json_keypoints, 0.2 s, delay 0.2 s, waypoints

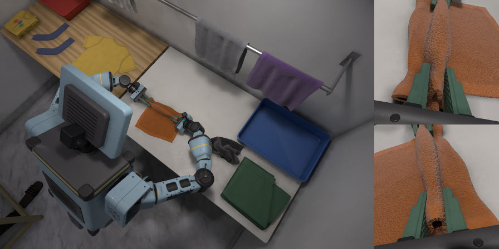R 531 -58 22, -1 90 -44, 100 1 0, 18. L 519 128 23, 0 -89 -45, -100 -1 1, 19. Base. Camera 213 -483 1267, 25 25 -94, 61 -79 -5
{"right": {"points": [532.2, -166.2, 75.1, 511.7, -58.7, 22.2, 550.1, -58.3, 22.0]}, "left": {"points": [518.5, 235.0, 77.1, 499.5, 127.7, 23.4, 538.0, 127.9, 23.1]}, "base": [0.0, 0.0, 0.000]}

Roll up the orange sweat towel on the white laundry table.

{"right": {"points": [526.9, -166.3, 93.3, 508.6, -59.5, 39.1, 542.8, -59.1, 39.0]}, "left": {"points": [513.7, 235.7, 95.1, 496.9, 129.0, 40.1, 530.4, 129.0, 40.1]}, "base": [-0.2, -0.3, 0.000]}
